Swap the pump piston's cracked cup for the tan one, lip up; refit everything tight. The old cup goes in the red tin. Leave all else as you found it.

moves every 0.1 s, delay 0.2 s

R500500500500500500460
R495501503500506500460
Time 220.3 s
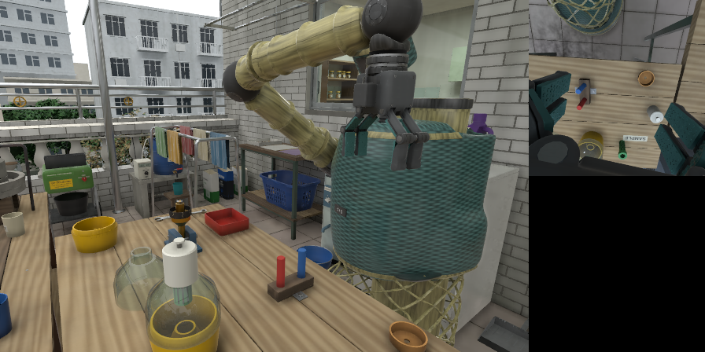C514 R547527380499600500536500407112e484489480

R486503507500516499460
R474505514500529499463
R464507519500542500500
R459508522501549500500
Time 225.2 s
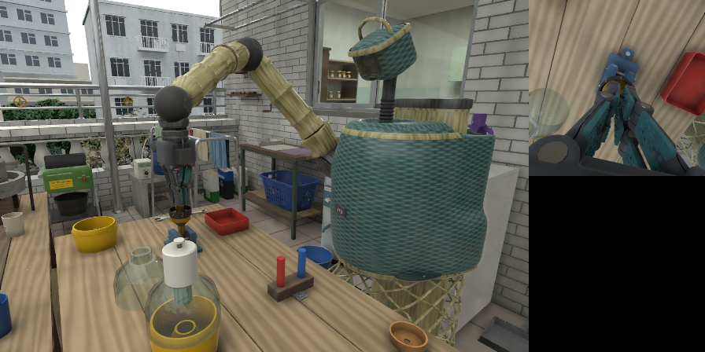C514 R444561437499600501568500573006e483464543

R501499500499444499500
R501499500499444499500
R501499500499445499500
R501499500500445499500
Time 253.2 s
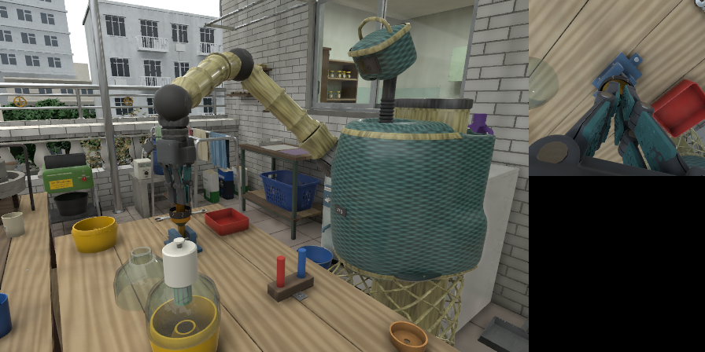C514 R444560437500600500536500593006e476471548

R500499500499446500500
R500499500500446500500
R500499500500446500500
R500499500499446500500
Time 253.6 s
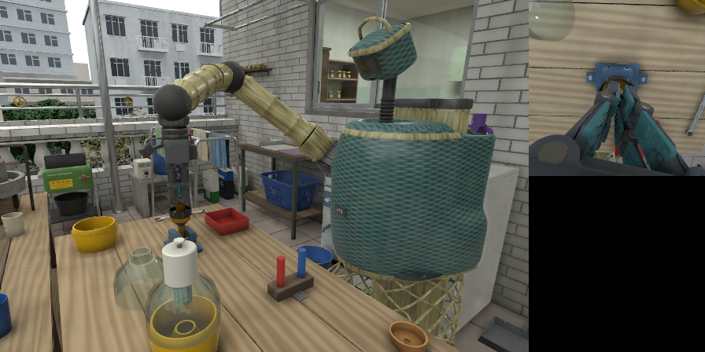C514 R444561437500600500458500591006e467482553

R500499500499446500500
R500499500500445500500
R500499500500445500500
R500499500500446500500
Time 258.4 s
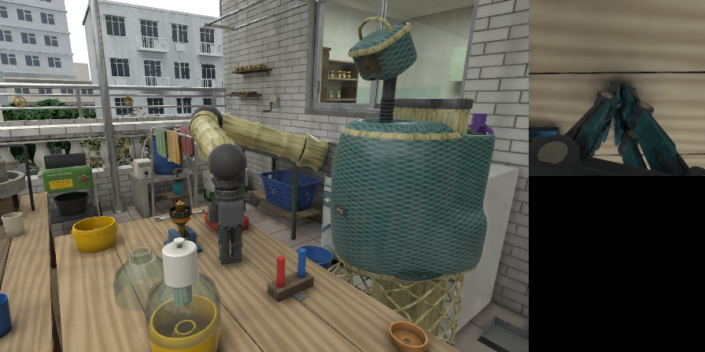C514 R478593420500600500530500405006e447521535

hold
hold
hold
R500486500500500500515
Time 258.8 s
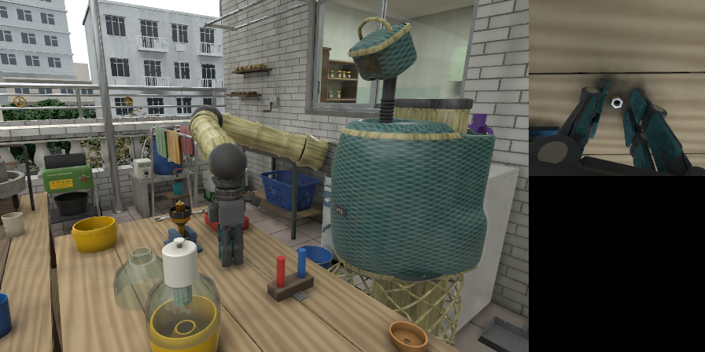C514 R478593420500600500530500405030e447521535

R500471500
R500458500e505483503
R500453500e506482503
R496451501
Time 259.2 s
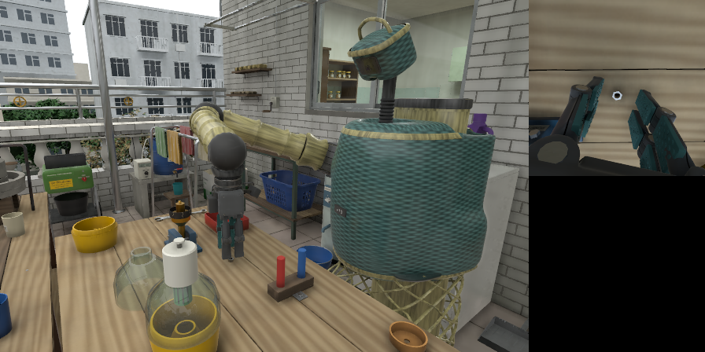C514 R478585420500600500530500405045e448518536

R493451503
R482456508
R471466514
R461479519
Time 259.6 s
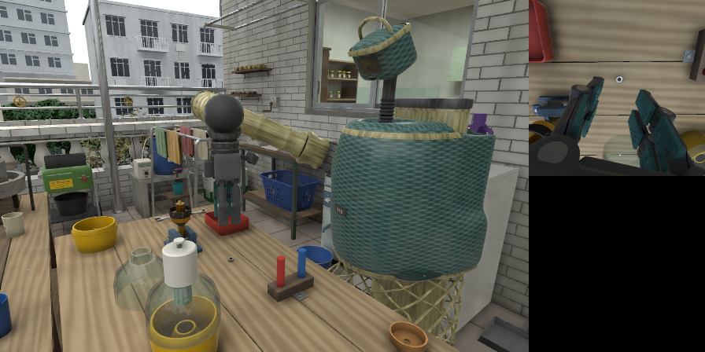C514 R476564421500600500530500405045e451510538

R457490521
R455497522
R456500521
R464500518
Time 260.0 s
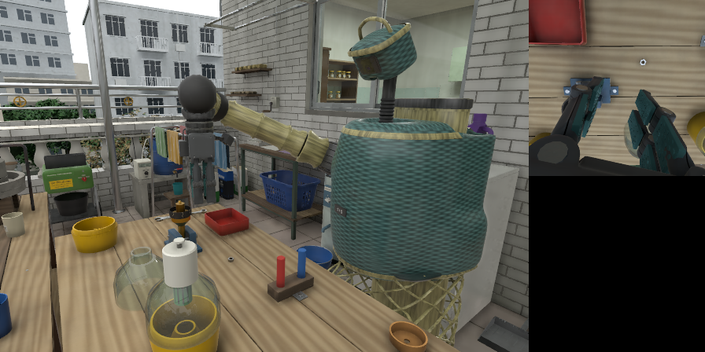C514 R459556430500600500530500405045e451508548

R474500513
R487500507
R496500502
hold
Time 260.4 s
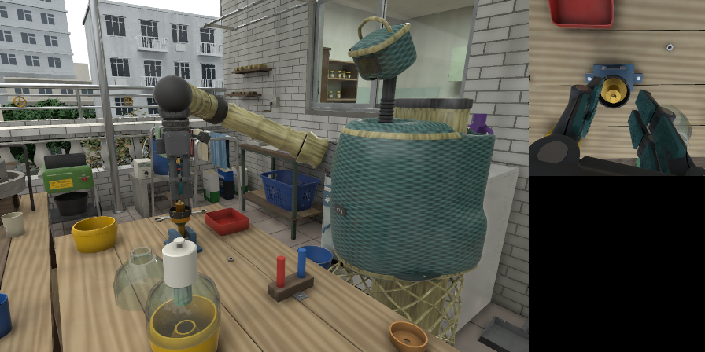C514 R445556437501600500530500405045e451511555

hold
R500509499500500500489
R500518500
R500522500
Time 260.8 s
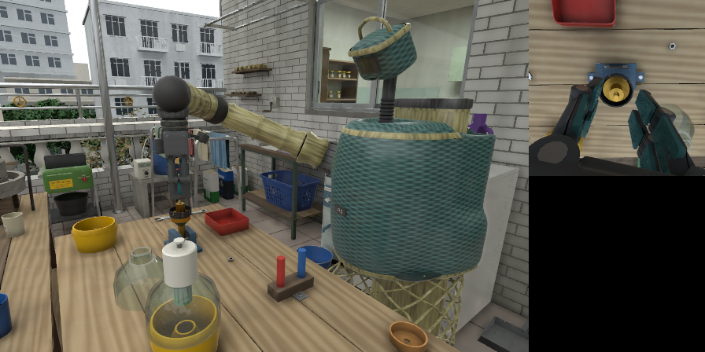C514 R445556437500600500530500405045e451511556

R500519500
R501511499
hold
hold
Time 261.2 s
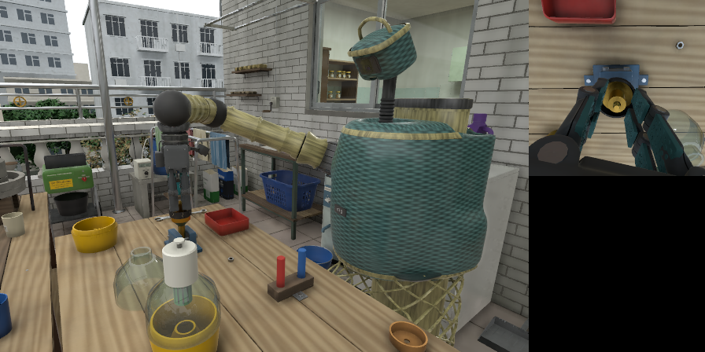C514 R444565437500600500530500405034e449515556

R500500500500500500466
R500500500
hold
hold
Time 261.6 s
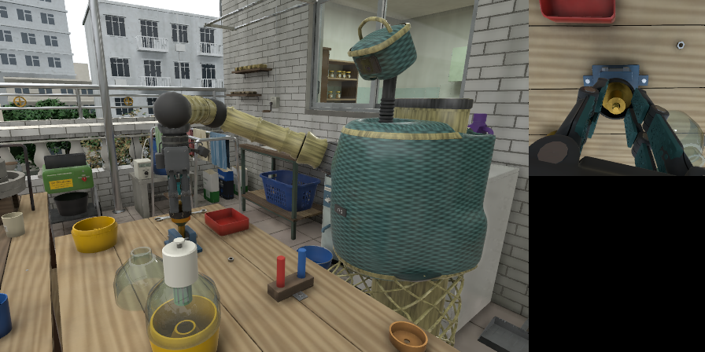C514 R444565437500600500530500405028e449515556

hold
hold
R500491500
R500482500e502495499
R501477499e502493498
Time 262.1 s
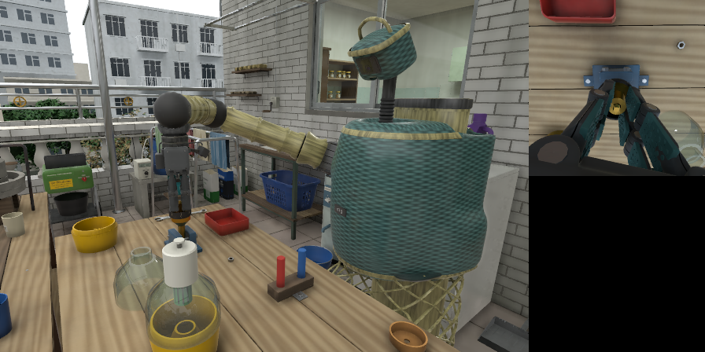C514 R444565437500600500530500405017e449515556

R501476499e503491498
R500478500
R500482500
R500490500
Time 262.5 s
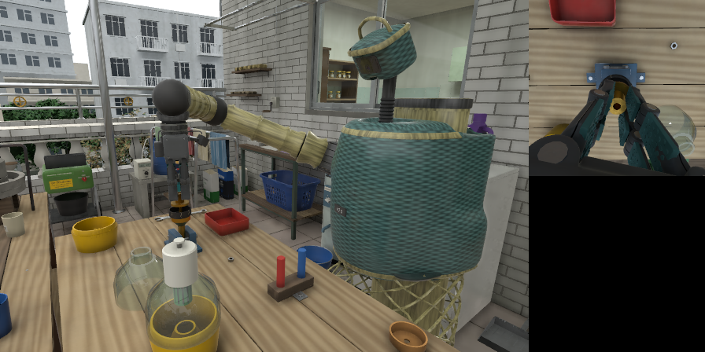C514 R444556437500600500530500405017e450512556

hold
hold
hold
R509499500
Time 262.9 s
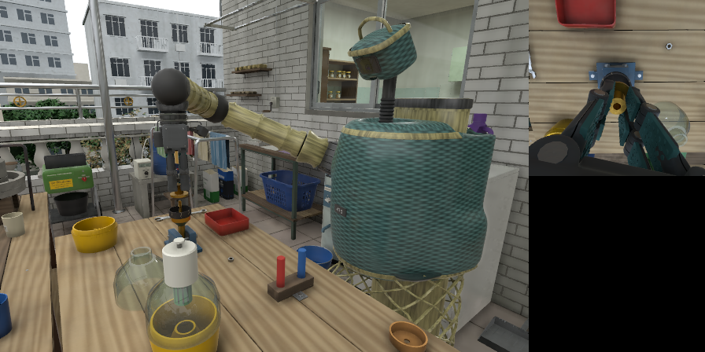C514 R444552437500600500530500405017e451510556

R520498500
R537498499
R549498499
R555500499
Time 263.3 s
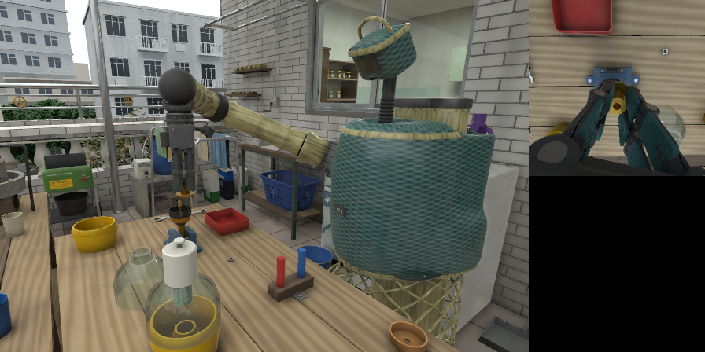C514 R450552437500600500530500405017e451509556

R556504499
R552515500
R544528500e497506491
R530542500e493516492
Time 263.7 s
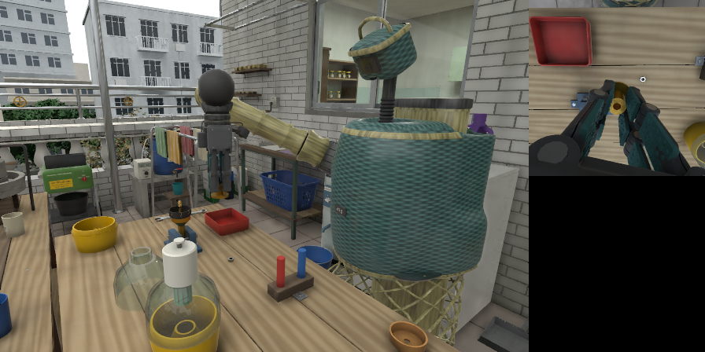C514 R473553436499600500530500405017e453505555

R515551499e491521493
R506555500e490524495
R502552500e490524496
R500539500e493519497
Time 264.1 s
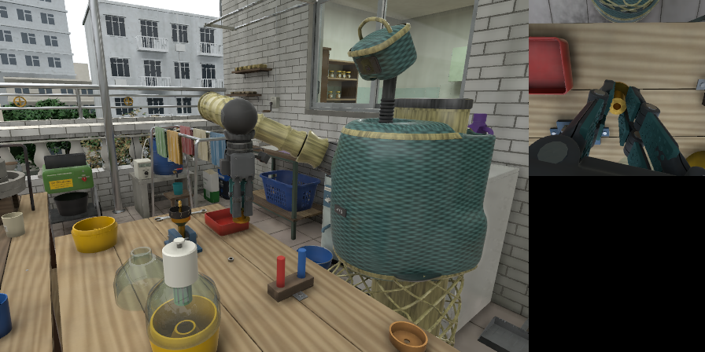C514 R484572436500600500530500405017e451510551

R500524500e496512498
R501515500
R501510500
R500506500
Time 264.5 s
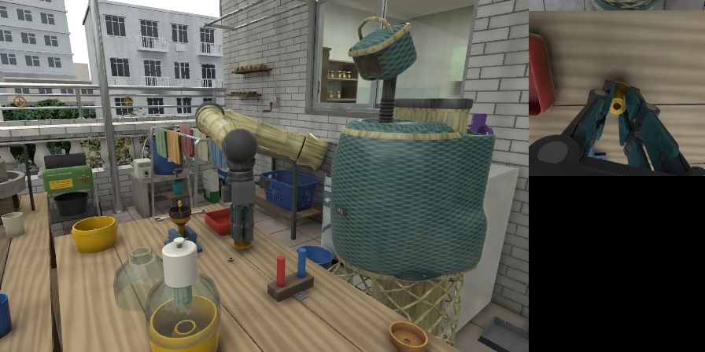C514 R484587436500600500530500405017e448518550

hold
hold
R500502500
R500503500
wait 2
R500501500
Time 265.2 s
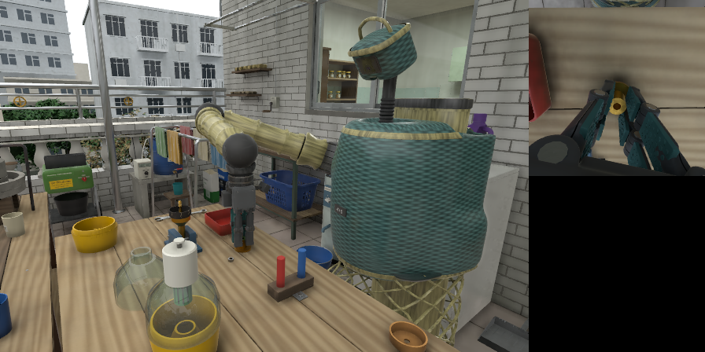C514 R484589436500600500530500405017e447519550

R500500500500500500522
hold
hold
hold
hold
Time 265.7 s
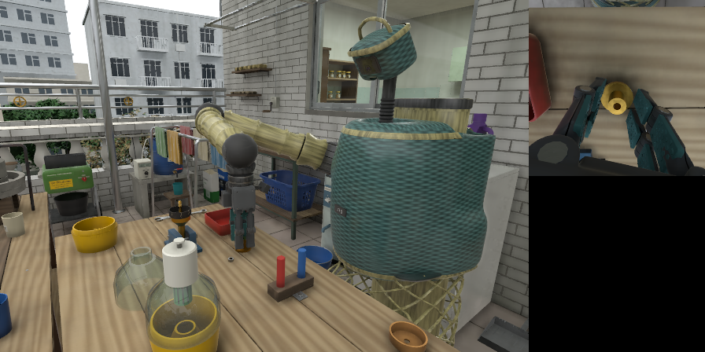C514 R484589436500600500530500405040e447519550

hold
R500486500500500500535
R500472500
R500459500
R499454499
R493452500
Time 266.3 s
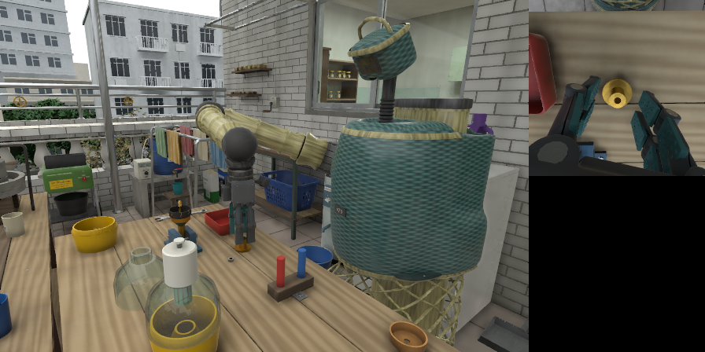C514 R484583436500600500530500405065e448516550

R486454500e507485505
R474463500e504492506
R462474500e501498506
R454486500e499503506
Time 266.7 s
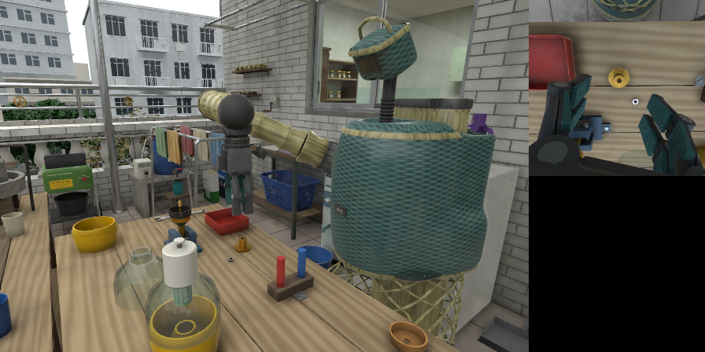C514 R481563436500600500530500405075e452508553

R451495500e497507505
R450500500e497508504
R452501500e497508502
R460501500e497508501
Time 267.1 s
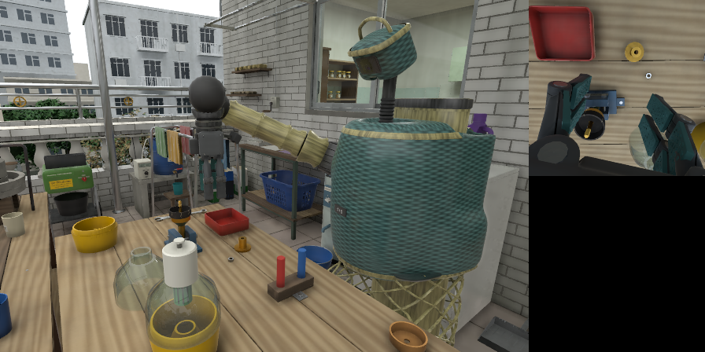C514 R463556437501600500530500405075e452509556

R471501500e498505500
R485501500e499502500
Re500500500
R500500500
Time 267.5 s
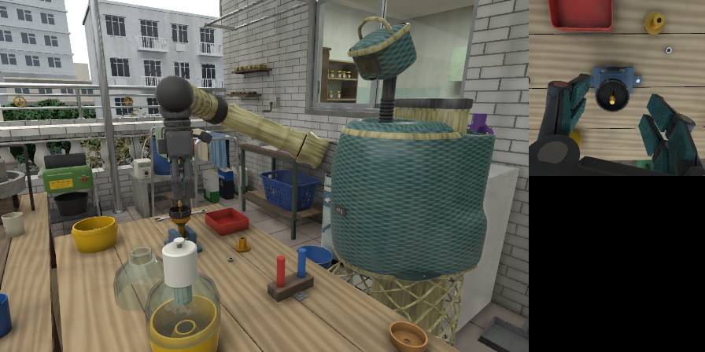C514 R446556437501600500530500405075e450512556

hold
R500501499500500501495
R500509499
R500517499
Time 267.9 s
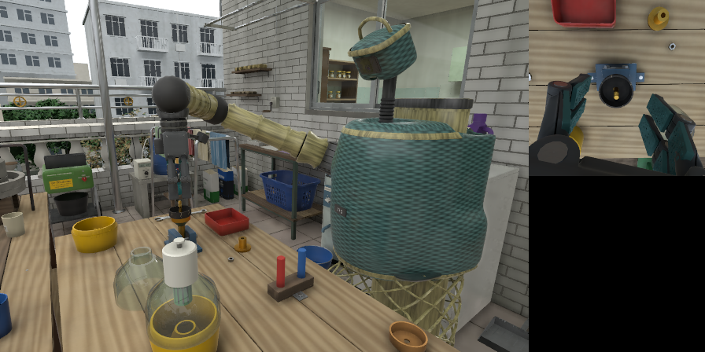C514 R445556437501600500530500405075e450512556

R500522500
R500523500
R500521500
R500518500
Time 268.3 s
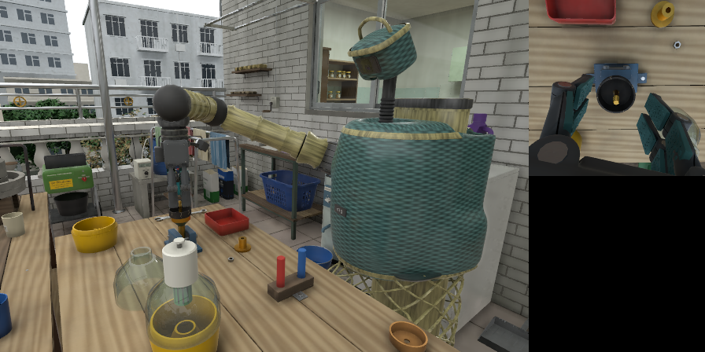C514 R444562437500600500530500405070e449514556

R500511500
hold
hold
R501500500500500500477
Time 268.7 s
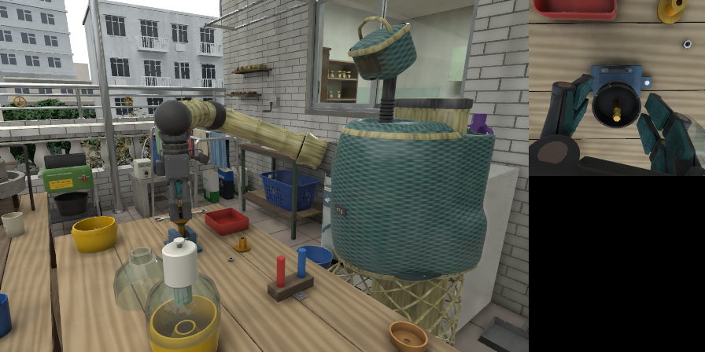C514 R444570437500600500530500405070e448517557

hold
hold
hold
hold
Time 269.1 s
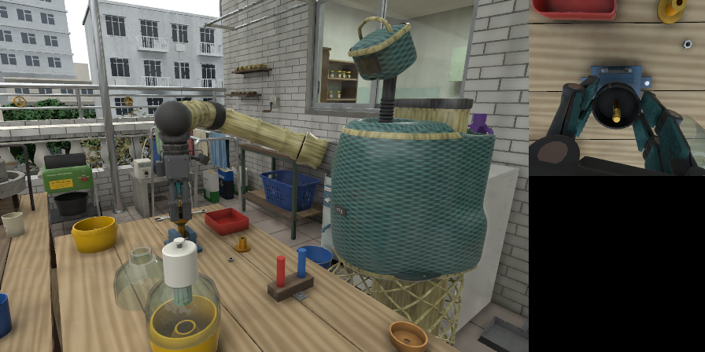C514 R444570437500600500530500405054e448517557

hold
R500489499500500500495
R500477499
R500469499
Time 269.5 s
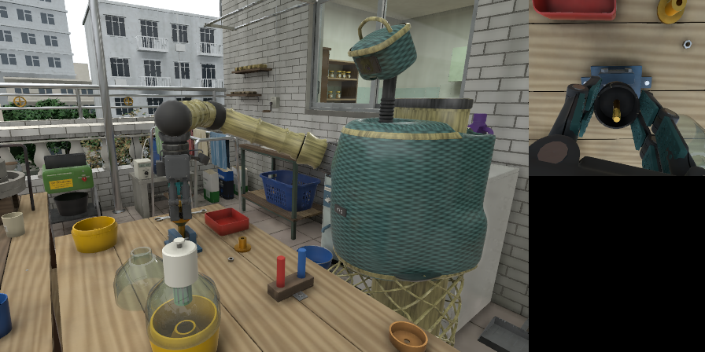C514 R444570437500600500530500405050e448517557

R501470500e504490500
R504478505
R509487512
R517494524
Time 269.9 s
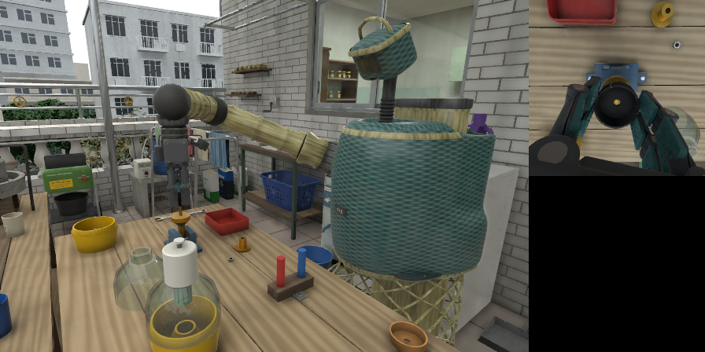C514 R444559437500600500530500405050e450513556

R524497534
R528499540500499500500
R530500542
R531501542501499499500
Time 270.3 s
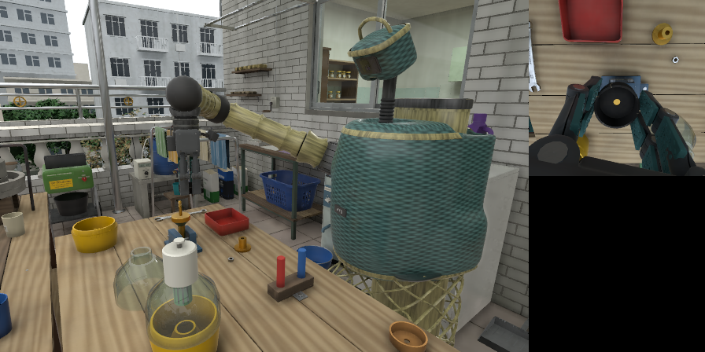C514 R451555446499600500530500405050e452511566

R530503541
R526514536e505513534
R521526529500499499500e503517528
R513531517e500516517
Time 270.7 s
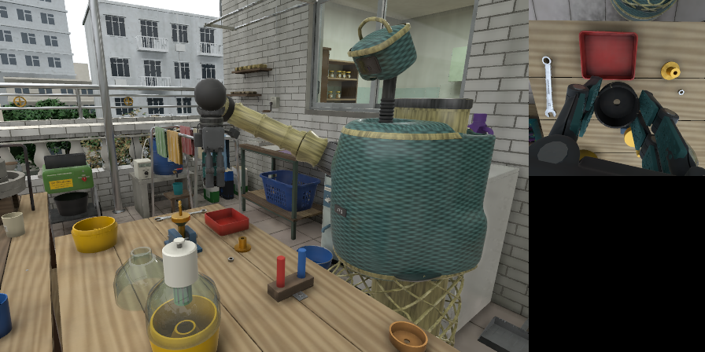C514 R464556464499600500531500405050e456511583

R506527507
R502516501
hold
hold
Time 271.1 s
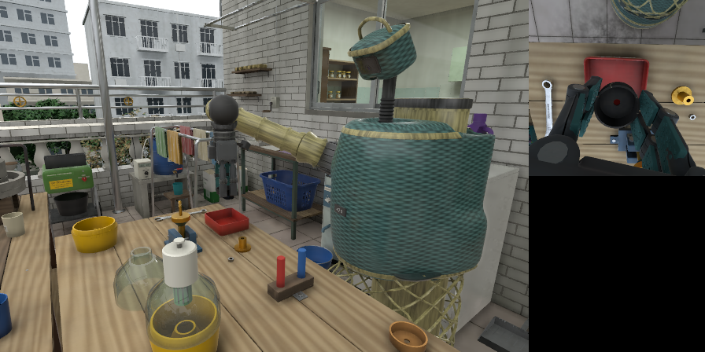C514 R470567472500600499532500405050e456518591

hold
R500514500
R500530500
R499541499
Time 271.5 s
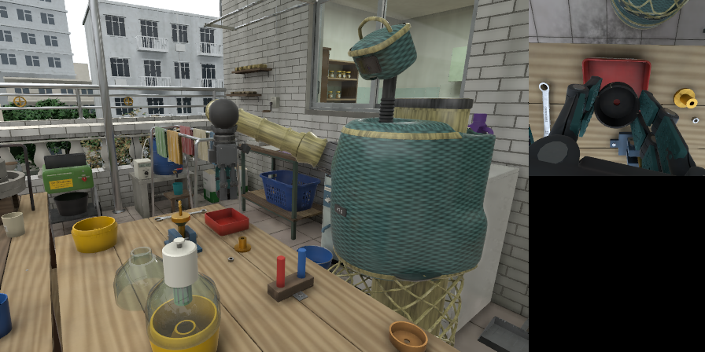C514 R470569472500600499532500405050e456518591

R500543499
R501534499500500500500
R501521500e496513499
R500513500
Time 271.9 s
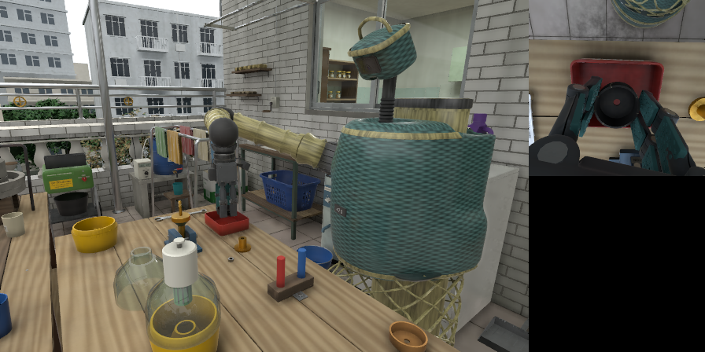C514 R470584472500600500532500405050e454525591

R500510500
R500506500
hold
hold
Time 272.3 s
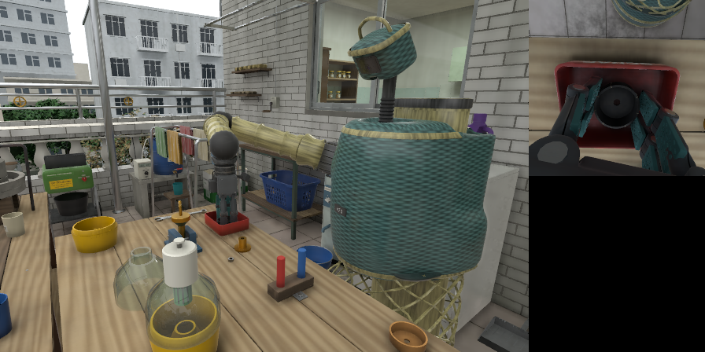C514 R470592472500600500532500405050e453529591

R500500500
R500499500500500500514
hold
hold
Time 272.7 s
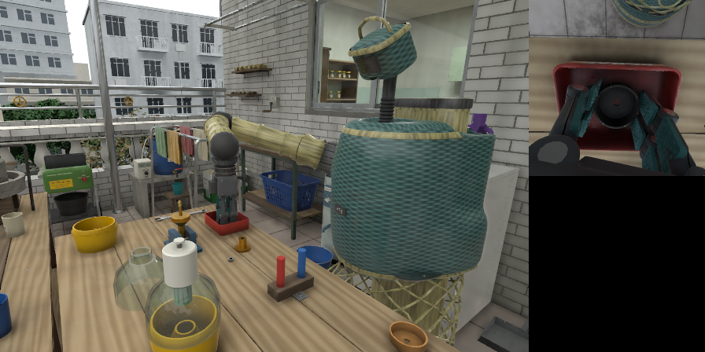C514 R470592472500600500532500405051e453529591

hold
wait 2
R500484499
R500468499
R501454499
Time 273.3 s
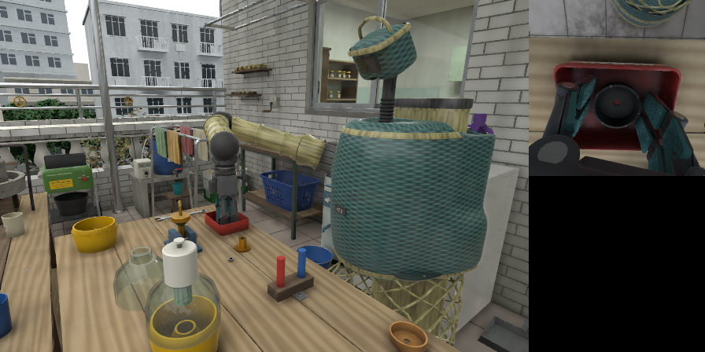C514 R470592472500600500532500405064e453529591

R503450497
R509451489e503477487
R516459478501500500516
R524475467
